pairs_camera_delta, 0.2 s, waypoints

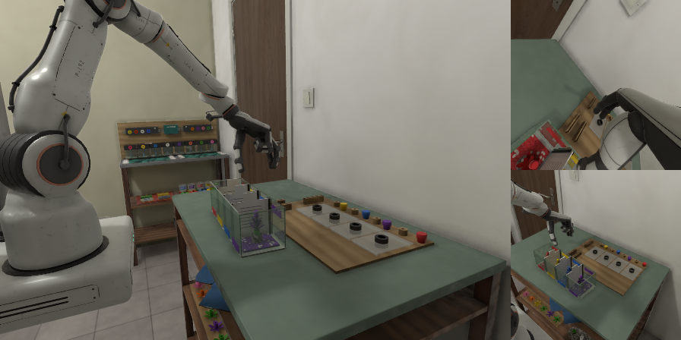R 6 -16 1007, 14 99 -4, 88 -11 47, 105, tips 21 5 177, 33 132 178, 9 130 178, -14 57 94, -30 55 84. Base. Camera 353, -4 -98 -19

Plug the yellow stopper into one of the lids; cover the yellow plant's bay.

position x=+56 y=+7 z=-4 rotation rx=+2.5 ry=-2.2 rz=+0.5 grip=-21 thumb thumb_x=+0 thumb_y=+12 thumb_z=+0 index index_x=+0 index_y=-11 index_z=+0 middle middle_x=+0 middle_y=-12 middle_z=+0 ring ring_x=+0 ring_y=+0 ring_z=+0 little little_x=+0 little_y=+0 little_z=+0 | base forward=+0 left=+0 turn_left=+0.0
